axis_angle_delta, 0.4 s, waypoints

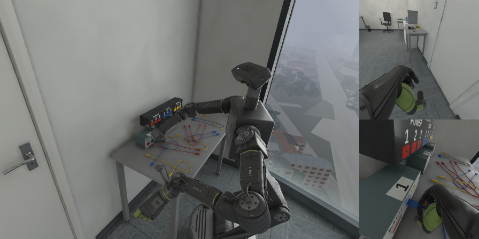R 584 -240 769, 37 -15 -92, -36 -93 0, 0, tips 16 39 105, 19 53 107, 7 45 63, -10 43 56, -22 42 51. L 473 427 902, 60 -22 -76, -35 -94 0, 11, tips 17 -28 106, 18 -66 108, 6 -43 74, -10 -40 66, -22 -39 60. Base. Camera 255 921 1609, 12 -88 -46, -99 -16 5

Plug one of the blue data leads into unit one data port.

right position: -0.2 -0.2 0.1; rotation: -0.05 -0.58 0.81 0.5; gripper: 0.8; thumb: 0.1 -1.1 0.3; index: -0.2 1.3 0.0; middle: -0.1 -0.1 1.0; ring: 0.0 -0.2 0.8; little: 0.0 -0.2 0.6
left position: 0.4 -0.1 -0.2; rotation: 0.05 1.00 -0.03 0.2; gripper: 1.2; thumb: 0.0 0.0 0.0; index: 0.0 0.0 0.0; middle: 0.0 0.0 0.0; ring: 0.0 -0.1 -0.1; little: 0.1 0.0 -0.1
base: 0.1 0.0 0.1
